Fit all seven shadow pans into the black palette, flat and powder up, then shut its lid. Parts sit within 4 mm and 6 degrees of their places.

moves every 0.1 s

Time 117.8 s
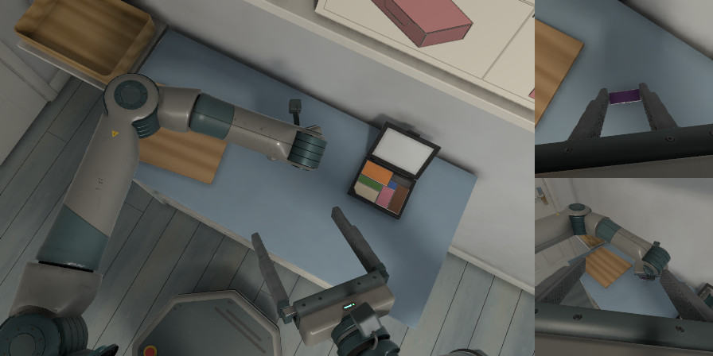C575 R511657271463545581593517533128e592688204 L509745343485589544595501530053e438672328

L567499478501524499500e546499485
L568499478501523499500e544497484
L568499478500523499500
L568499478500524499500
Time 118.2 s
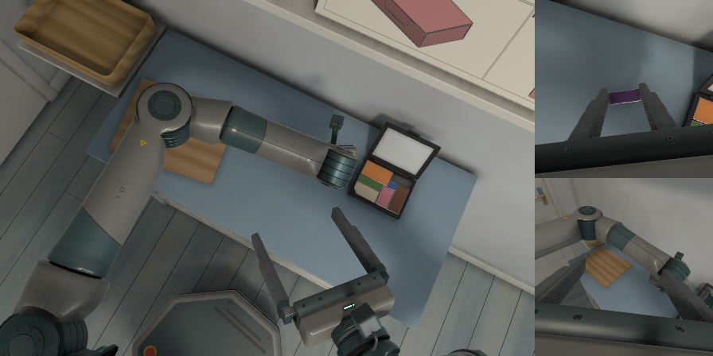C575 R511657271463545581593517533128e592688204 L535745335499588547600501499053e453671323

L567499478500524499500
L567500477500524499500
L567500477500523499500
L567500477500523499500
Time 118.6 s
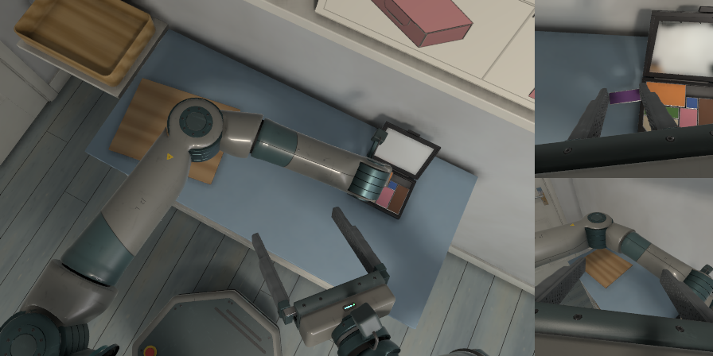C575 R511657271463545581593517533128e592688204 L558745327512589544596501472053e468672315

L567501477500519498500
L565502478500514498500
L558503481501508498500
L548504484501504499500
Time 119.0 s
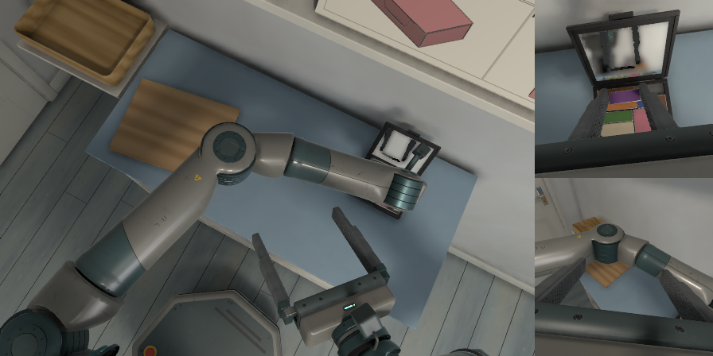C575 R511657271463545581593517533128e592688204 L580746320520589541589500455053e483674304

L533507488
L520509492
L509509497
L502506499
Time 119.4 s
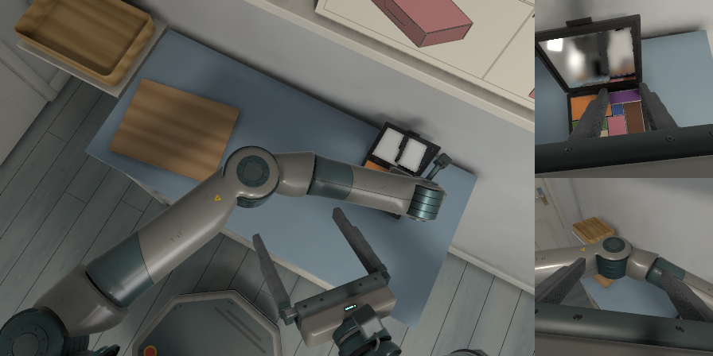C575 R512657271463545581593517533128e592688204 L590749317521589542589501454053e491677295

L499503500
hold
hold
hold
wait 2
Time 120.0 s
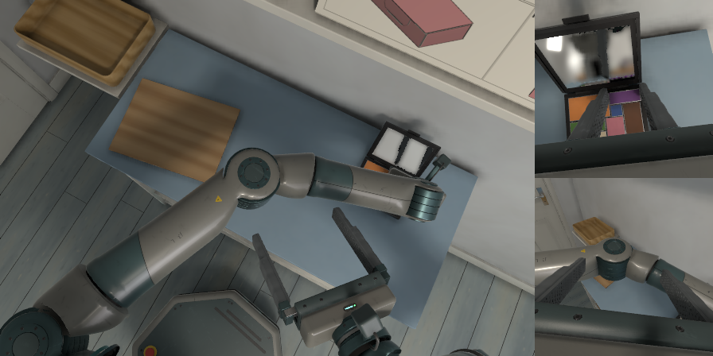C575 R512657271463544581593517533128e592688204 L590750317521588542589500454053e491677295

L498499500
L497499501
hold
L497499501
hold
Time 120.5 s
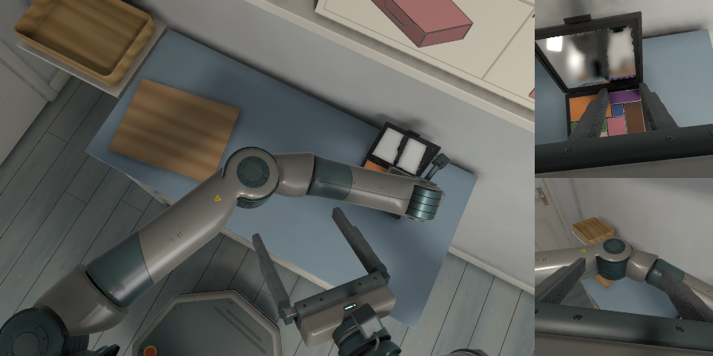C575 R512657271463545581593517533128e592688204 L589750317521588542589500454053e491678295

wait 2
L498500499
hold
L498502499
L499502500
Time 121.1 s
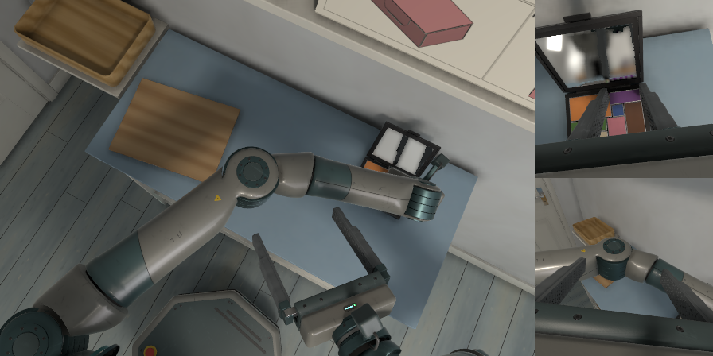C575 R512657271463544581593517533128e592688204 L589751317521588542589500454053e491678295

L499503500
L499503500
L498503499
L498501499500500500515
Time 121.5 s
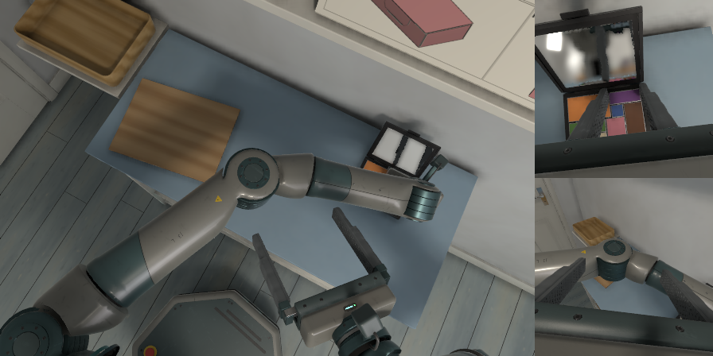C575 R512657271463545581593517533128e592688204 L589752317521588542589500454053e491679295

L498500500500500500507
L499499500
hold
hold
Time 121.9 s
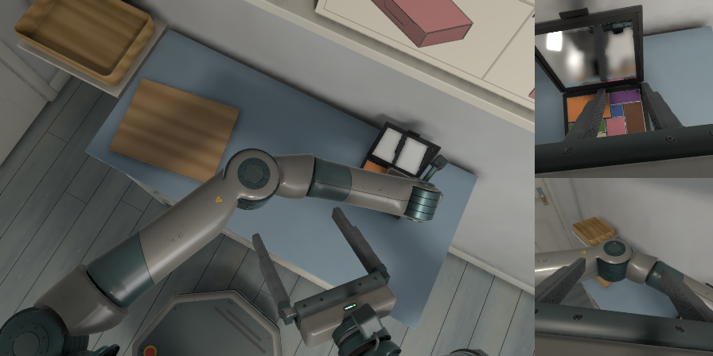C575 R512657271463544581593517533128e592688204 L589753317521588541589500454060e491679295

hold
L498496500
L498493500500500499484
L498488500501500499500
L498484500503500498500
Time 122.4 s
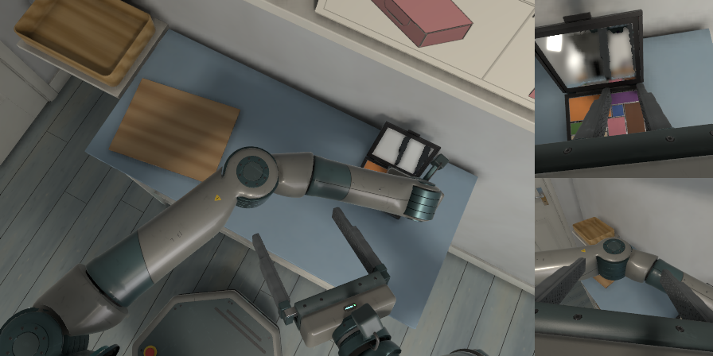C575 R512657271463544581593517533128e592688204 L589750317522588542589500454044e490678295

L497478502507500497500
L496472505510500494500
L495465510514500492500
L494462514517500491500
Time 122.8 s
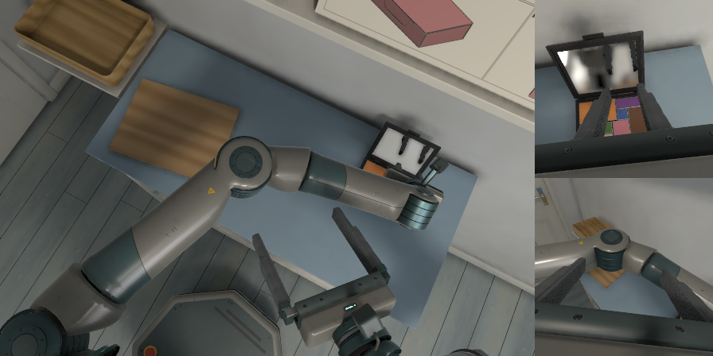C575 R512657271463544581593517533128e592688204 L588741319528580553589500454044e488673299

L495463521519500490500e489481511
L498466526520500490500
L501471533520500490500
L503477535520500490500
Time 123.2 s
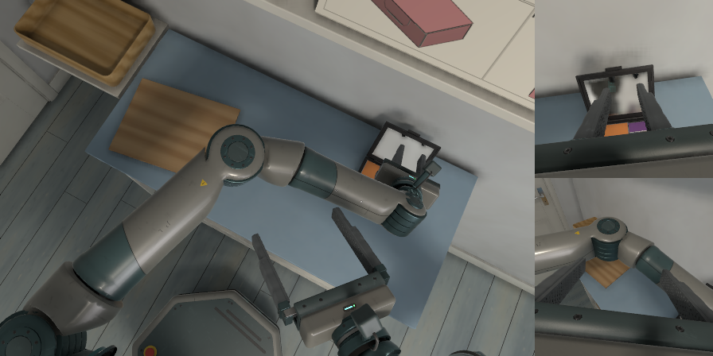C575 R511657271463544581593517533128e592688203 L588730328536563569589500454044e484667302

L504482534516500492500
L504486529512500494500
L503490522
L501493514503500498500
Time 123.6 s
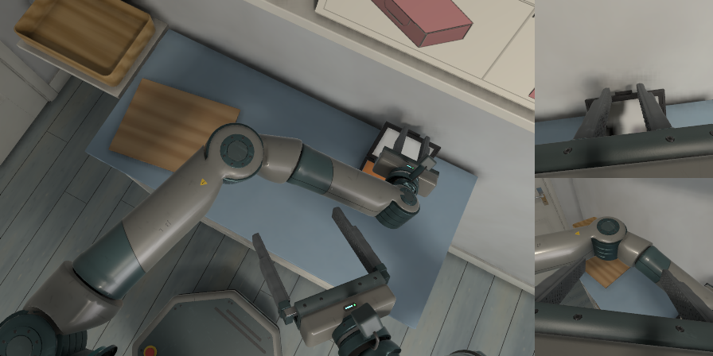C575 R512657271463545581593517533128e592688203 L590726338540551576589500454044e483668303

L500496508
L499497503
hold
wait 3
L500501501
